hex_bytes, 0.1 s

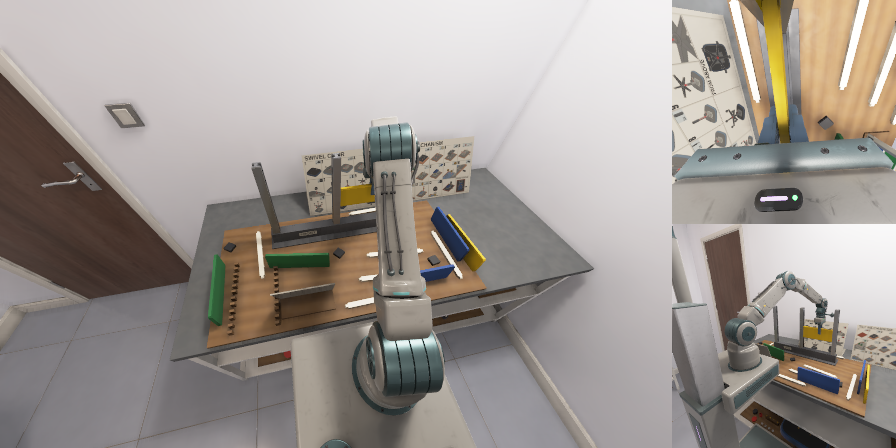R 152 615 715, 0 100 -1, 20 -1 -98, 12. Base. Head -11 49. Camera 855, 0 76 65, 100 0 0

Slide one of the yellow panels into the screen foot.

8017FE8E0800800800FFF800800800800800
